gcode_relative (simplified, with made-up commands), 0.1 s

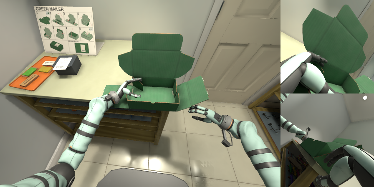R 445 -201 821, 33 75 -57, 22 53 82, 35, tips 13 16 104, 18 63 105, 3 63 105. L 522 64 897, 10 -99 -8, -99 -9 -14, 81, tips 13 6 102, 18 -89 104, 2 -90 105. Base. Head 7 43. Camera 152 7 1329, 61 9 -79, 12 -99 -2

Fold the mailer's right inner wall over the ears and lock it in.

T1 G91 G1 X10.5 Y3.8 Z0.5 A0.8 B-0.1 C0.0 S35.0
T2 G91 G1 X0.3 Y0.1 Z-0.2 A0.0 B0.0 C0.0 S80.2
